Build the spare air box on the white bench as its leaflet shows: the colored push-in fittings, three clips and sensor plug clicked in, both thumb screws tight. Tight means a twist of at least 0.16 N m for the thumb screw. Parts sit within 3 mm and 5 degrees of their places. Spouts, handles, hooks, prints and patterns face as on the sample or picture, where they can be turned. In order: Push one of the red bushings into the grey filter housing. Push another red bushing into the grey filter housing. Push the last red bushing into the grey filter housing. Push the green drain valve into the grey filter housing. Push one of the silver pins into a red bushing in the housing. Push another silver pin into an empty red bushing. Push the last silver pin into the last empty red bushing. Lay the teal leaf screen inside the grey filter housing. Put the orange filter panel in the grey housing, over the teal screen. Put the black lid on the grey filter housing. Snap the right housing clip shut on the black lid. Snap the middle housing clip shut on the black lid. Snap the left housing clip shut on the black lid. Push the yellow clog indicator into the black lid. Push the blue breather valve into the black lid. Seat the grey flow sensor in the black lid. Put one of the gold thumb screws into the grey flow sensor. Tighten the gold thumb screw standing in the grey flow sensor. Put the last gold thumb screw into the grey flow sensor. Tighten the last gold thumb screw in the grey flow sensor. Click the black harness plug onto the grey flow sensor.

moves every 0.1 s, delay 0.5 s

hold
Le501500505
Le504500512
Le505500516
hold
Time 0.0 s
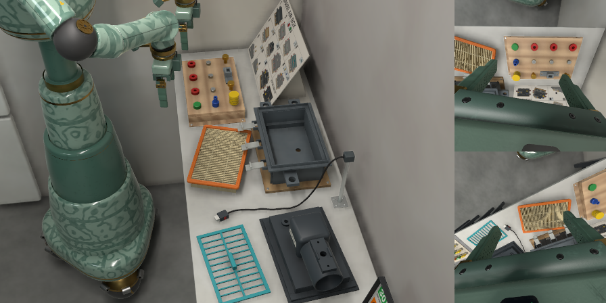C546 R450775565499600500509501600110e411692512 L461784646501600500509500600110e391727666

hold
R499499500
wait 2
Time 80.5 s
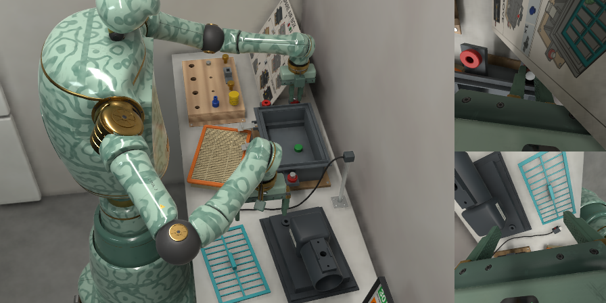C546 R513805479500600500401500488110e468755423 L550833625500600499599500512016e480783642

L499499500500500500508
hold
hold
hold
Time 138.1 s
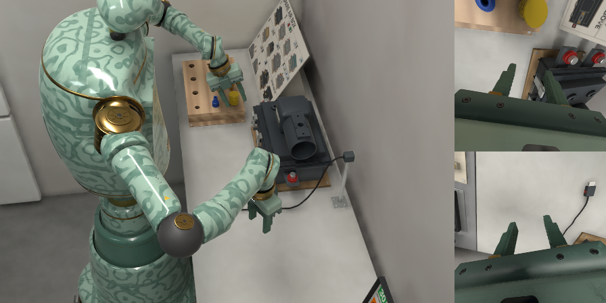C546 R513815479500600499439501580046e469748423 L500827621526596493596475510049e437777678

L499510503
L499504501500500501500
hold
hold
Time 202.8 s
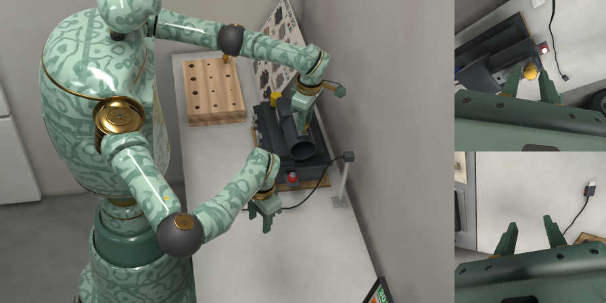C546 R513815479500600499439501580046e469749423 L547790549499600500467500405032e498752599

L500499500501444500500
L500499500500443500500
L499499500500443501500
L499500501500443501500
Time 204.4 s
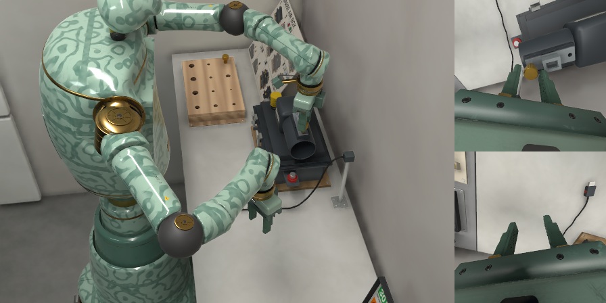C546 R513815479500600499439501580046e469748423 L547790549499600499518501598032e499735602

L500499500501466500500
hold
L499499500500498500500
L499499501500500500468
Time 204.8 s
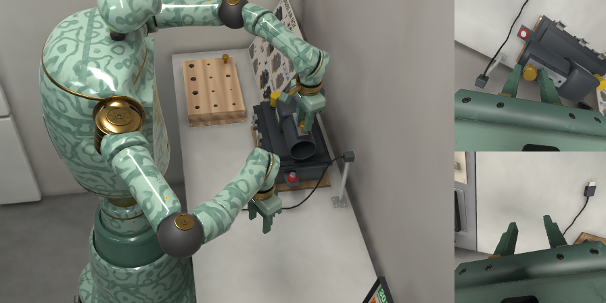C546 R513815479500600499439501580046e469748423 L547790549500600500440500580032e498731602

hold
hold
hold
hold
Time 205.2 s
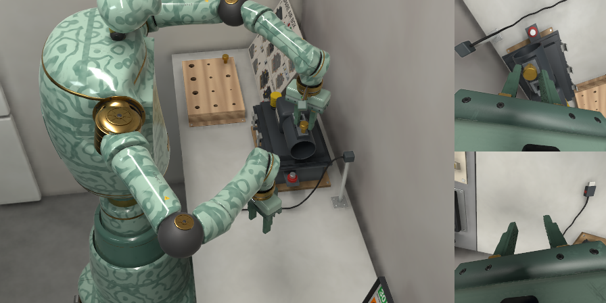C546 R513815479500600499439501580046e469748423 L547790549499600500413499550032e498730601

hold
L499500500499511500500
L499500500499524500500
L499500500499538500500
L499500500499549499500
L499500500499554499500
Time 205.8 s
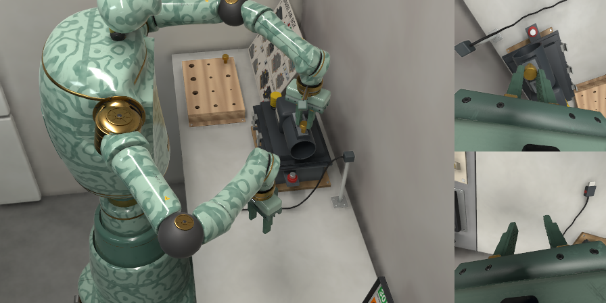C546 R513815479500600499439501580046e469748423 L547790549499600500413499550022e498730601

L499500500499555500500
L499500500499555500500e501507501
L499500500498554500500
L500500500498555500500
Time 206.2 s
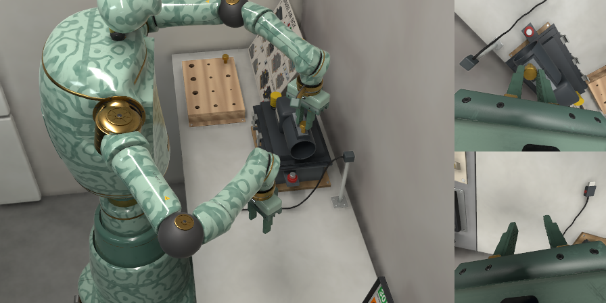C546 R513815479500600499439501580046e469748423 L547790549499600500449499586022e499733602

L500500499498555500500
L499500499499554500500
L499500499499555500500
L499500499499555500500
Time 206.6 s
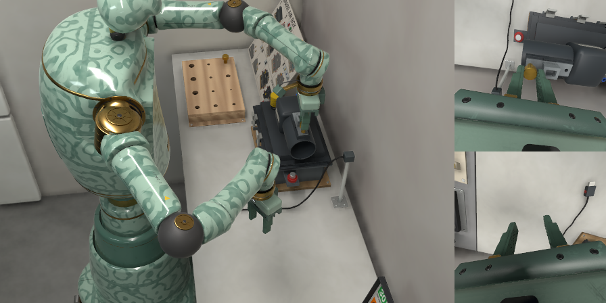C546 R513815479500600499439501580046e469748423 L547790549500600500525500597022e499736602

L499500499499554500500
L499500499499554500500
L499500499499555501500
L499500499499555501500
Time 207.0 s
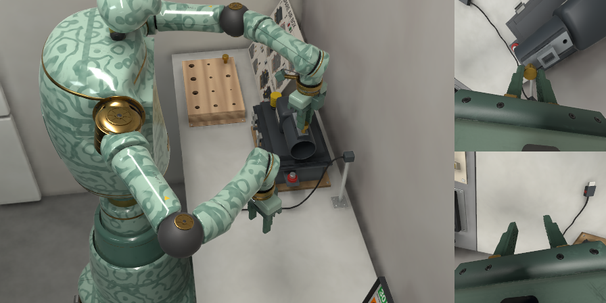C546 R513815479500600499439501580046e469748423 L547790549500600500581500559022e499741602

L499500499499555500500
L498500499499555500500
L498500500499554500500
L498500500499555500500
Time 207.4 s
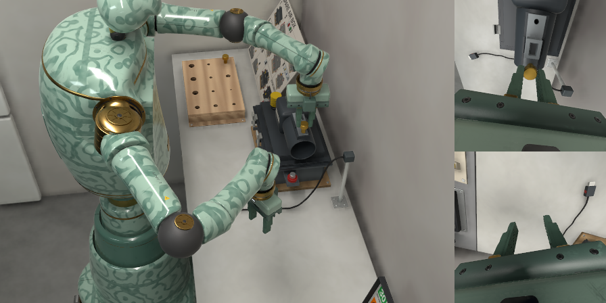C546 R513815479500600499439501580046e469748423 L547790549500600500599500484022e499745601

L498500500499555500500
L498500500499555500500
L498500500498555500500
L498500500498555501500
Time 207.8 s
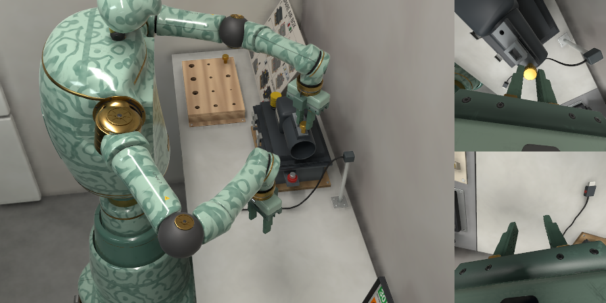C546 R513815479500600499439501580046e469748423 L547790549500600500557500418022e498749600

L498500500499555501500
L498500500499555500500
L498500500499551500500
L498500501499533501500
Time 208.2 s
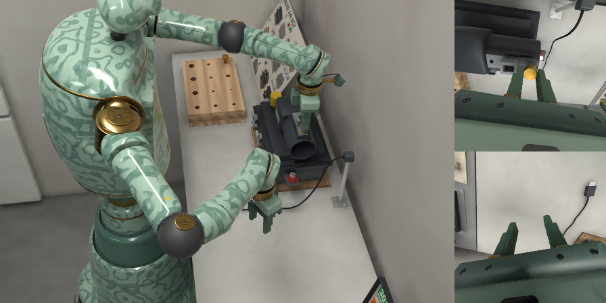C546 R513815479500600499439501580046e469748423 L547790549500600501482501402022e498753598

hold
hold
hold
L499500501500500501510
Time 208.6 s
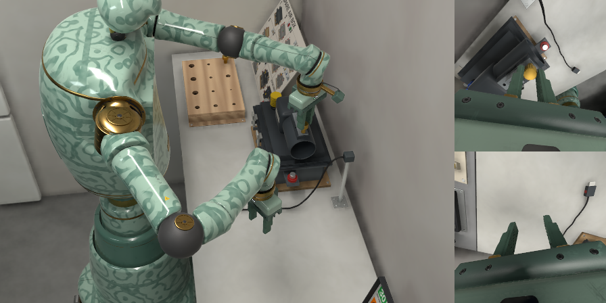C546 R513815479500600499439501580046e469748423 L547791549500600500417500444022e497756597

hold
hold
hold
L499499499500489500500
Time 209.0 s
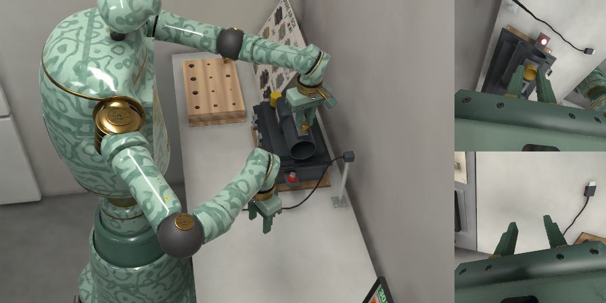C546 R513815479500600499439501580046e469748423 L547791549500600500408500461022e497756596

L499499500500469500500
L499499500500454500500
L499500500500449500500
L500499500500449500500
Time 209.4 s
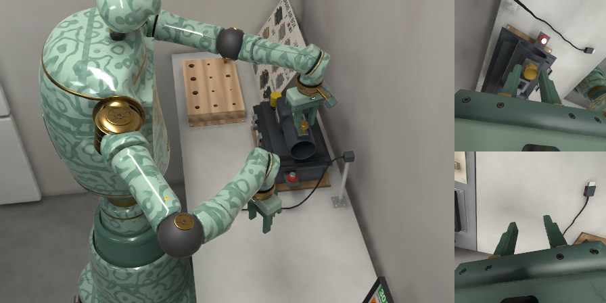C546 R513815479500600499439501580046e469748423 L547791549499600500408499461032e497756596

L500499500501449501500
L500499501501449501500
L499500500500449500500
L499499500500449500500
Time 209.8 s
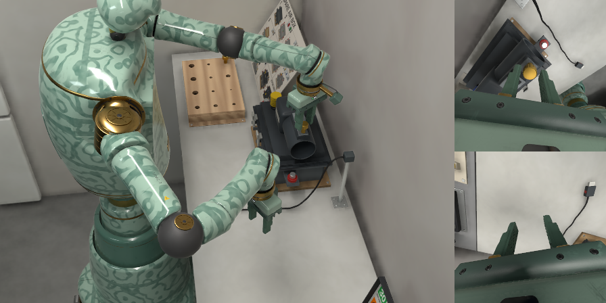C546 R513815479500600499439501580046e469748423 L547791549499600500435499424032e497754598

L499499500501449500500
L499499500501449501500
L500499500500449500500
L500499501500449500500
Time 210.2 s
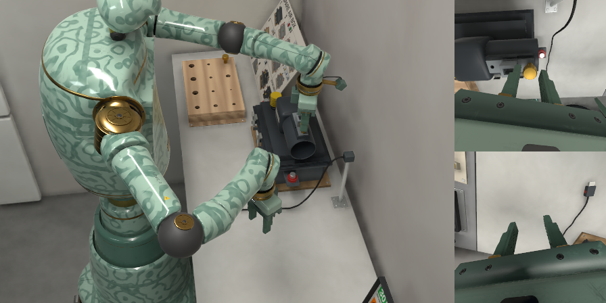C546 R513815479500600499439501580046e469748423 L547791549499600500504500400032e498751600

L499500501500449501500
L499499500500450501500
L500499500501449500500
L500499500501460500500
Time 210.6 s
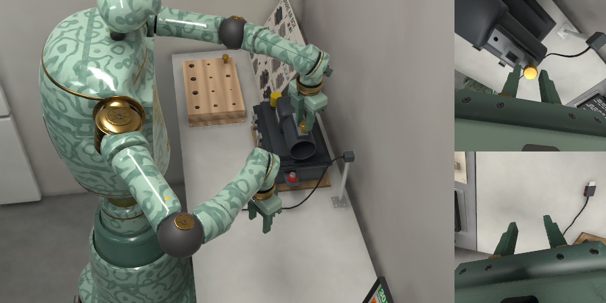C546 R513815479500600499439501580046e469748423 L547790549499600499570500428032e499748601

L499500500500480500500
hold
hold
L499499500500500500468
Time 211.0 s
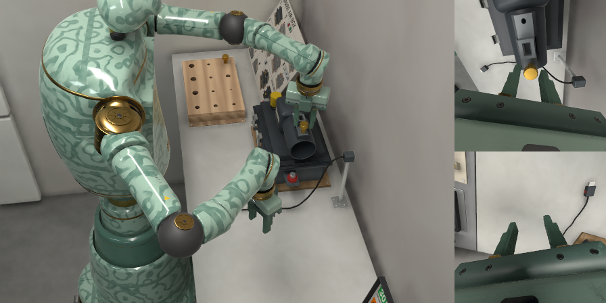C546 R513815479500600499439501580046e469748423 L547790549500600499600500504032e499744602

hold
hold
hold
hold
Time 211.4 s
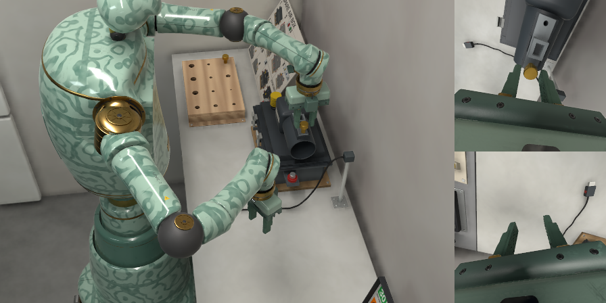C546 R513815479500600499439501580046e469748423 L547791549500600499598500521032e499743602

hold
L499499500500512500500
L499499500500524500500
L499499500500537500500
L499499500499545500500
L499499500499550500500
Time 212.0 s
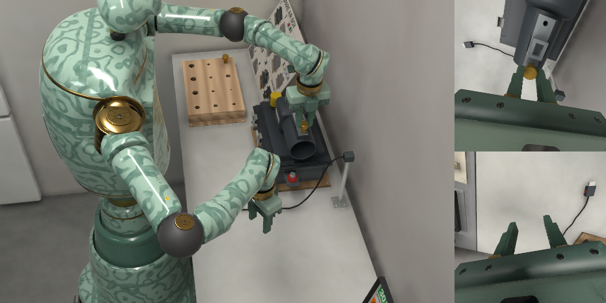C546 R513815479500600499439501580046e469748423 L547791549500600500598500522022e499743602

L499499500499551500500
L499499500500552500500
L499500500500548499500
L499500500500531499500
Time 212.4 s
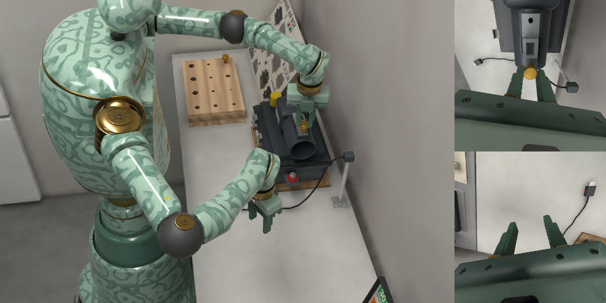C546 R513815479500600499439501580046e469748423 L547791549499600499597500474022e499746602

L499500500500513500500
hold
hold
hold
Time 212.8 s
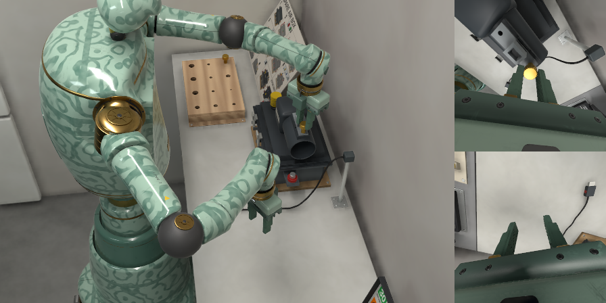C546 R513815479500600499439501580046e469748423 L547790549499600500557500418022e498749600

hold
L499500500500512500500
L499500500500523500500
L500500500500531500500
L500500500499535500500
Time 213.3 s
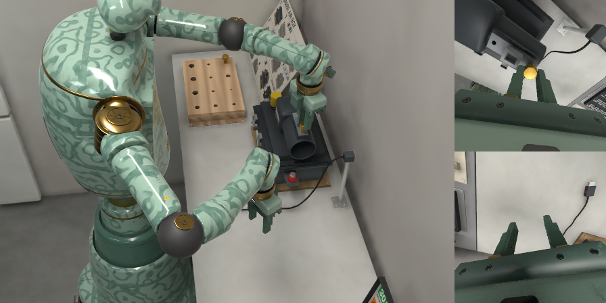C546 R513815479500600499439501580046e469748423 L547790549499600500547500412022e498750600

L499500500499537500500
L499500500499535499500
L500500500499522499500
L500500500499509500500
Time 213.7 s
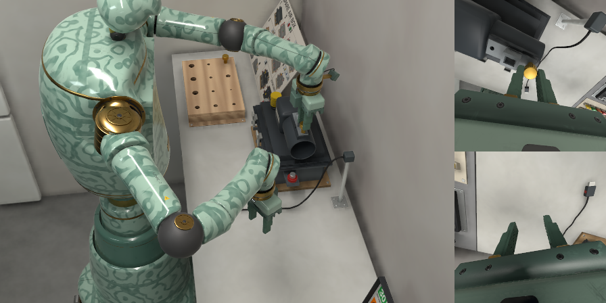C546 R513815479500600499439501580046e469748423 L547790549499600500523500403022e498751599

hold
hold
L499500500500501500511
hold
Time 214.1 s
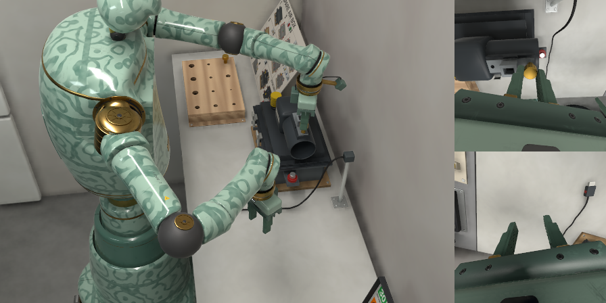C546 R513815479500600499439501580046e469748423 L547791549499600500479499402022e498753599

hold
L500499500
hold
hold
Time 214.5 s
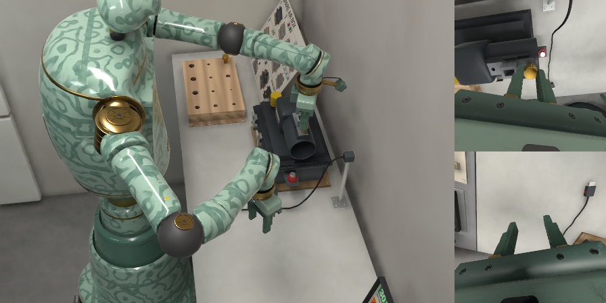C546 R513815479500600499439501580046e469748423 L547791549499600500477499403031e498753599

hold
L499494500
L499488501
L498482505500499500500
L496480512500498500507
L490488525500494500500
L484500538500491500500
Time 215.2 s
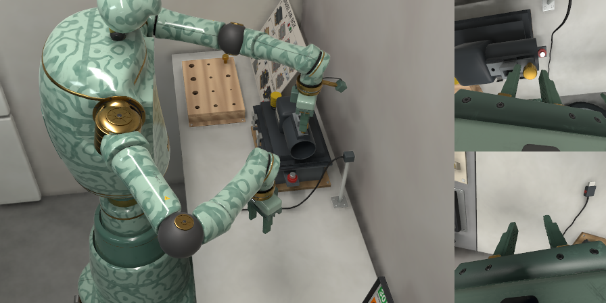C546 R513815479500600499439501580046e469748423 L547790549499600500477499403033e498752598

L481508548500490500500
L480510550500490501500
L480511550500489501500
L479511550500488501500
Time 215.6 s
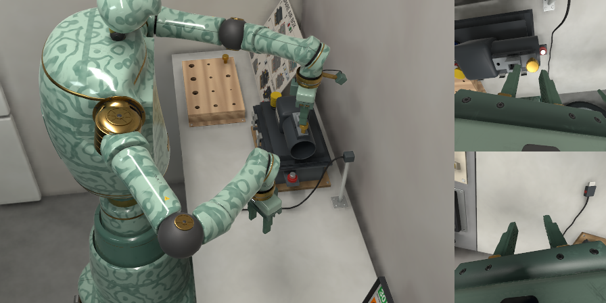C546 R513815479500600499439501580046e469748423 L546783552499600499479499402040e499749605

L479512551501489501500
L480511551501489501500
L480511551500489501500
L480511550500489501500
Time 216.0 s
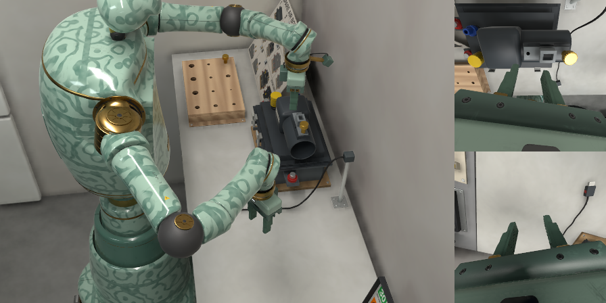C546 R513815479500600499439501580046e469748423 L539786571500600499494499400040e496753630

L479512550500489501500
L479513550500488501500
L480514550500489500500e463509534
L480515550501489500500
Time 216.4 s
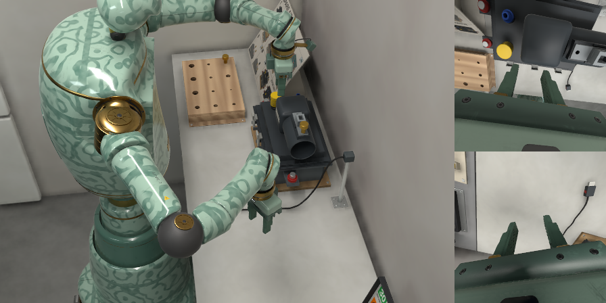C546 R513815479500600499439501580046e469748423 L530791592500600499510499400040e487756650

L480516549501489501500
L481516548500489501500
L481517548500489500500
L481519548501489500500
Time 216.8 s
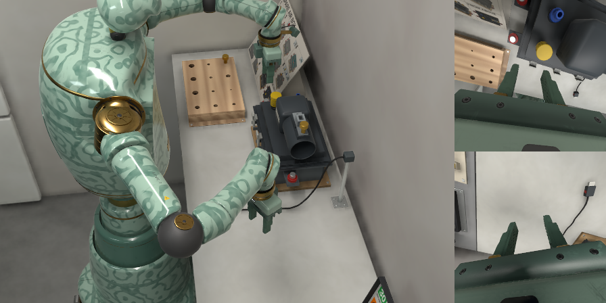C546 R513815479500600499439501580046e469748423 L522796613500600499526499403040e472758667

L481520547501489500500
L481520547500489500500
L481520548500489500500
L481519548501489500500
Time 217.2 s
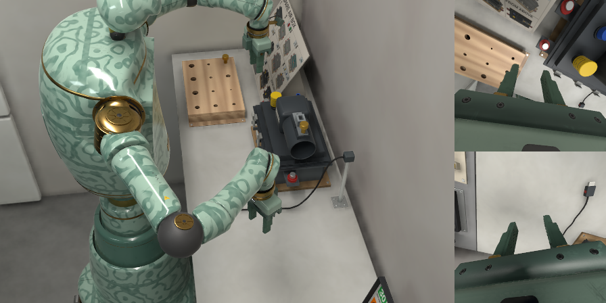C546 R513815479500600499439501580046e469748423 L514803633500600499541499409040e455760678

L481520547501489500500
L481520547500489500500
L480520547500489500500
L480519547500489500500
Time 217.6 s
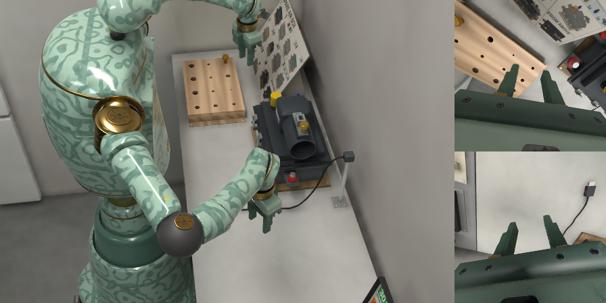C546 R513815479500600499439501580046e469748423 L507812653500600499555499417040e439756685

L481520547501489500500
L483520544501490500500
L488520529501493500500
L493518514500496500500
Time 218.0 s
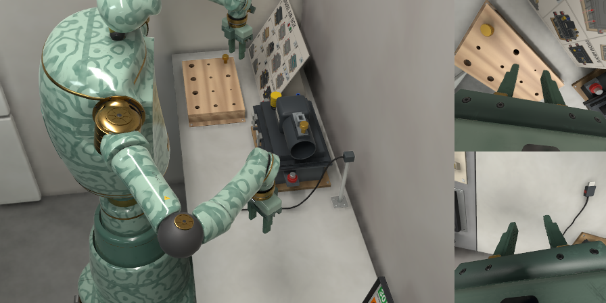C546 R513815479500600499439501580046e469748423 L499820673500600499568499426040e429750688

L498511503
hold
hold
L500499500
